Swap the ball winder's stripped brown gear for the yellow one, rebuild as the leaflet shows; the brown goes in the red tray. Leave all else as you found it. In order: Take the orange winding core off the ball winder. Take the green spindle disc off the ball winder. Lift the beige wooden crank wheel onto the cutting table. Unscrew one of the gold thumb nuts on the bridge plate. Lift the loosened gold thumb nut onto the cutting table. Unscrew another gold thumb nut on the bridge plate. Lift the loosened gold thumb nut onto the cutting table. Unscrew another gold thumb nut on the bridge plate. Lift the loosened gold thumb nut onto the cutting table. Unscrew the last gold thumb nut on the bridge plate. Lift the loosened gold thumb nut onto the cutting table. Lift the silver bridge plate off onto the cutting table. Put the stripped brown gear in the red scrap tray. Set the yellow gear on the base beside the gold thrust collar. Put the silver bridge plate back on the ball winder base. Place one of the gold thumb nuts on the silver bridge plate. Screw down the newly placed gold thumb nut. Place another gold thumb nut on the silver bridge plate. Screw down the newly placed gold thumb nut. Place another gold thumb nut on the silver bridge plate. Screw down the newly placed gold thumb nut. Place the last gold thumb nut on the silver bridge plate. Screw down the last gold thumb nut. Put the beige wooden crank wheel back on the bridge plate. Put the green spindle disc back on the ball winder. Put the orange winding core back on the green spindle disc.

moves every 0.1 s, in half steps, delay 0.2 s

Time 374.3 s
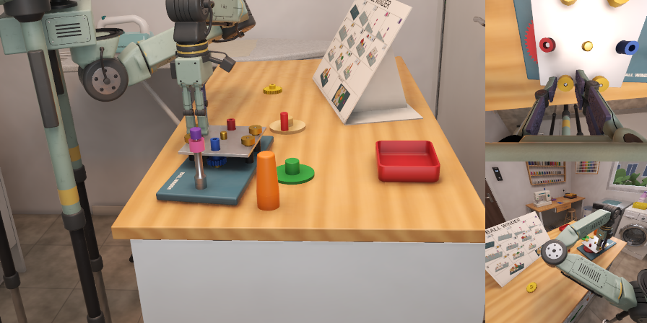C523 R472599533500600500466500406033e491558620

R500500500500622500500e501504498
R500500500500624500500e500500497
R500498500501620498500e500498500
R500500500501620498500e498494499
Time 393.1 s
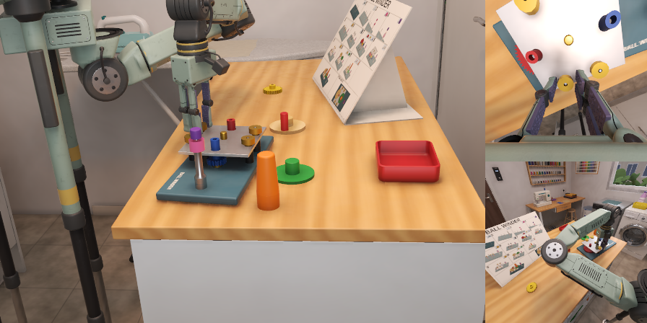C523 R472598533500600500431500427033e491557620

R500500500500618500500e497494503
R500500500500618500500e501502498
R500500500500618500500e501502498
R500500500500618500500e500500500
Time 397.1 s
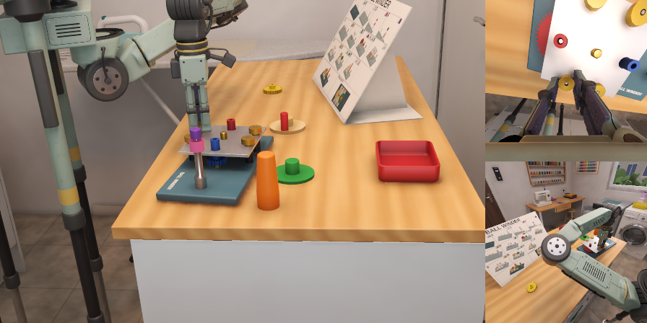C523 R472598534500600500515500401026e486549622

R501498498498430499500
R501494498498472499500
hold
hold
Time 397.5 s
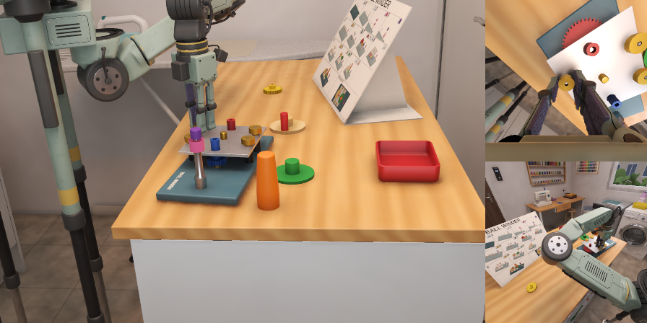C523 R472598534500600500571500429026e485546622

hold
R500490500500528500500
R500478500500558500500
R503466503500578500500e520534489
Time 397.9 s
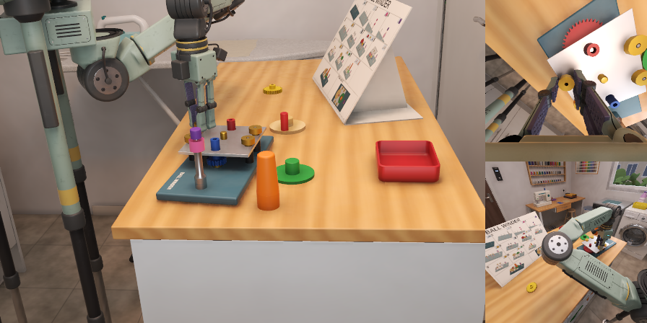C523 R472597534500600500570500428026e485545623

R508458509500592500500e523542488
R527462533500598500500e508534518
R543476558500600500500e484510552
R549502569500598500500e472506573
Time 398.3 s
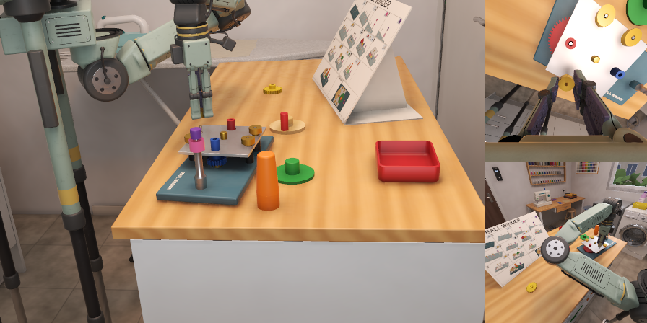C523 R474589535500600499515499401026e488552621

R550528567501600498500e467508575
R550546567501600498500e464512572
R549550566501600498500e463512568
R546552563501600498500e467522564
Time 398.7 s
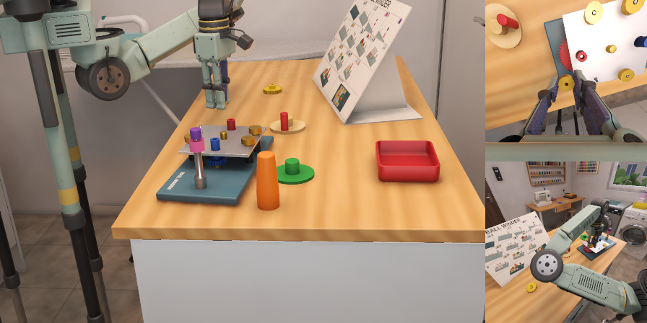C523 R485591549500600500445500416026e484555634

R544556559500602500500e471528552
R533558544500602500500e476522540
R521554528501596498500e488524526
R510540513501584498500e501530511
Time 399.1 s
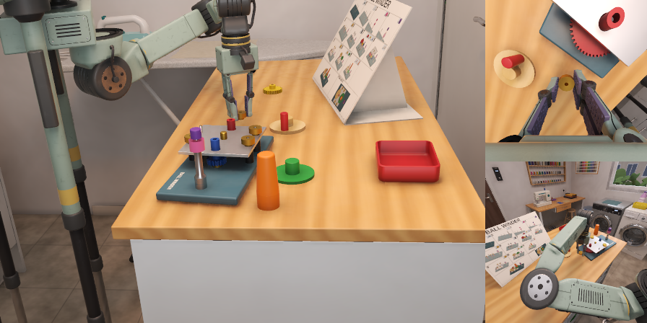C523 R494603562499600500403499475026e477560648

R503528503500564500500
R500516500500534500500
R500508500500512500500
hold
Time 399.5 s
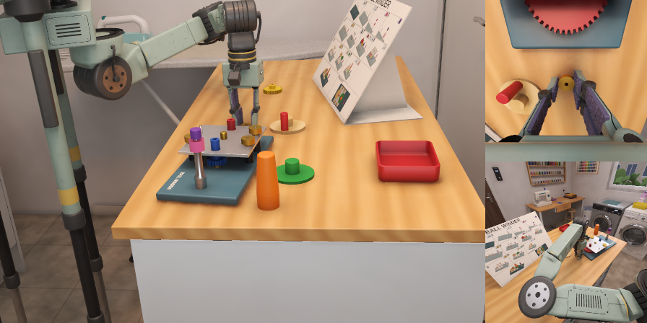C523 R496611565500600500404500529026e476566651

R500502500500500500512
hold
hold
hold
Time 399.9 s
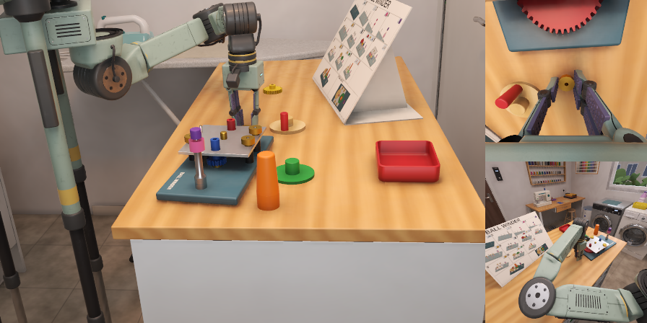C523 R496612565500600500405500532029e476567652

hold
hold
R498482499e492470501
R497462497500506500500e486448498
R492446488500534500500e496456486
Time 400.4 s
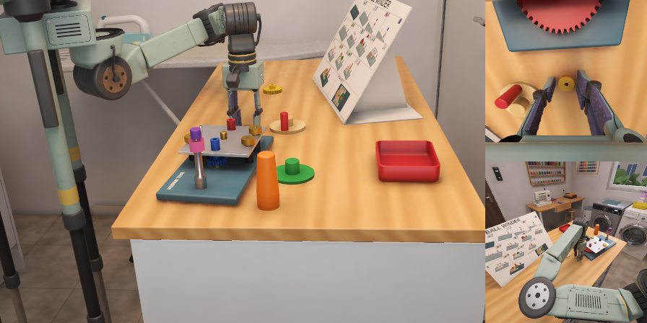C523 R496612565500600500405500531038e476567652

R487438475500564500500e514480475
R480440465500584500500e519478466
R473444455500596500500e521472457
R469456447500598500500e530486449
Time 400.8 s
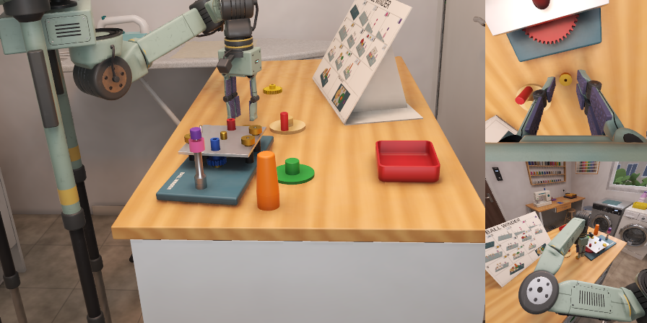C523 R495602562500600500415500553038e476559649

R466468442500600500500e537498442
R464478437500602500500e530486441
R462486433500602500500e530488434
R460488434500600500500
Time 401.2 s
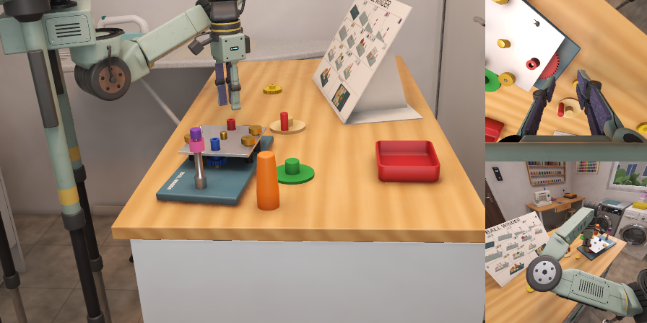C523 R488592552500600500471500596038e482556638

R460490434500600500500e527494428
R461490432500600500500e521488426
R461490435500598500500e525504421
R461498435499598502500e517496428
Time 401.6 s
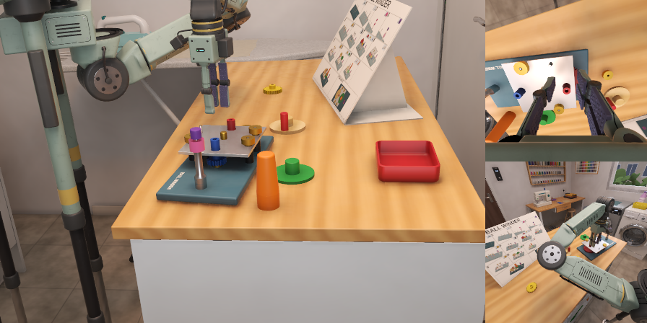C523 R480589537500600500545500589038e488554623

R463508436499598502500e513498432
R471526451500584500500
R482544469500566500500
R492544485500538500500
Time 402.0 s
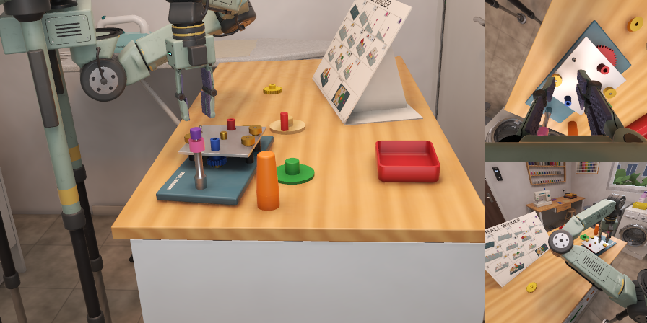C523 R471588523500600500593500536038e492553607

R495532496
R500518500
R502512501
hold
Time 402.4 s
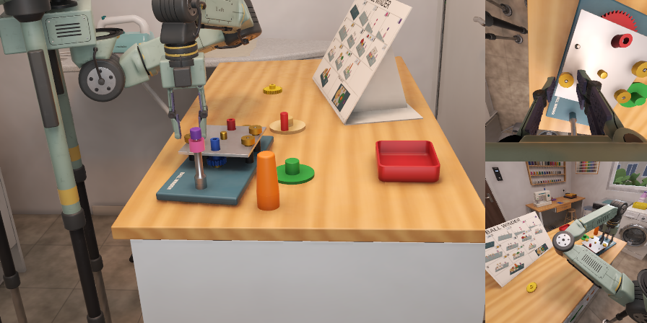C523 R468597519500600501600500505038e495559601

R500502500
hold
hold
R500502500
R500504500499500502481
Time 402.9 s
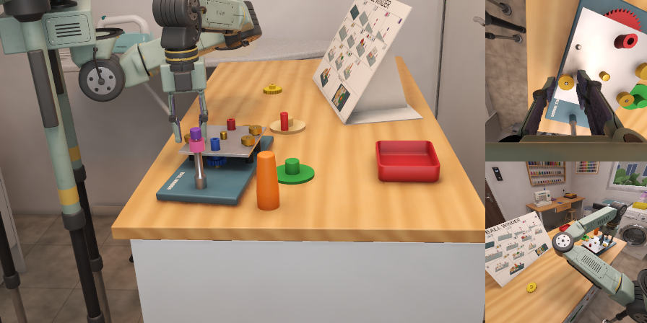C523 R469598519500600500600500505038e495560602

hold
hold
hold
hold
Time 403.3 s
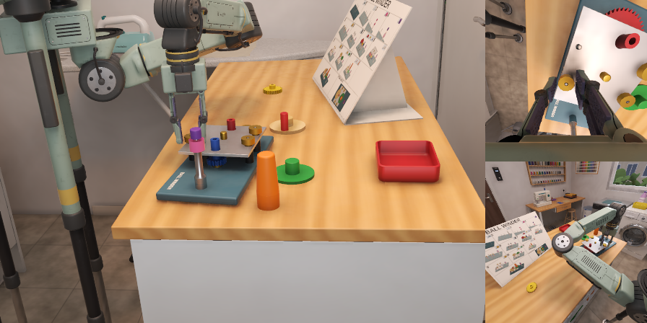C523 R469599519500600500600500505031e495561602

hold
R500500500498500499492
hold
R500500500501492498500
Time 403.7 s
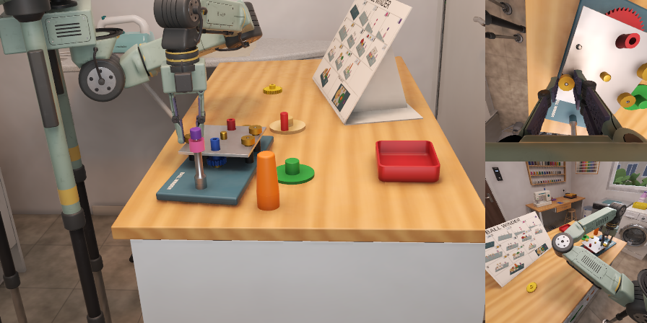C523 R468599519500600500600500505026e495561602

R500500500501450498500
R500500500500404500500
R500500500500384500500
R500500500500382500500
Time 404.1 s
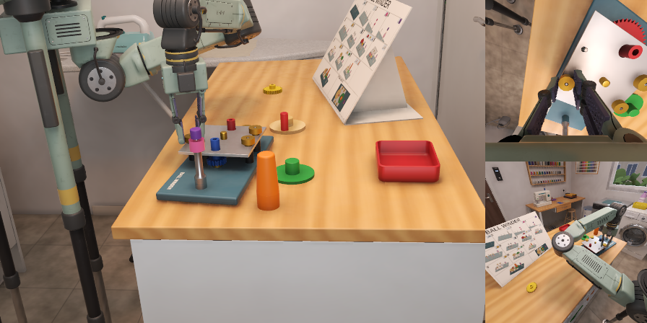C523 R468599519500600500595500530026e495559603

R500500500500378500500e485466511
R500500500500380500500e492484506
R499500502500380500500e497494503
R499500502500382500500e503506500
